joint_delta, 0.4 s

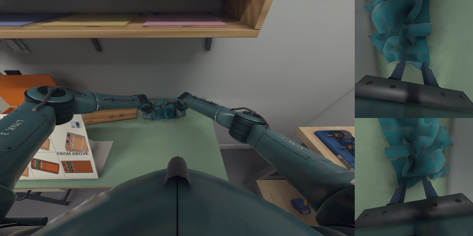R joints 63 0 -80 40 54 -47 -56, 657 4 28, 47 20 -86, 85 16 50, 42. L joints 81 22 -118 65 69 -37 -38, 634 152 27, 47 -7 -88, -87 15 -47, 42. Torso joints 470. Base. Head 0 48. Camera 107 0 577, 67 0 -74, 0 -100 0

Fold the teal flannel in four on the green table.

R490555490607472443576501 L505507498543485468545501 B500500500 E500500
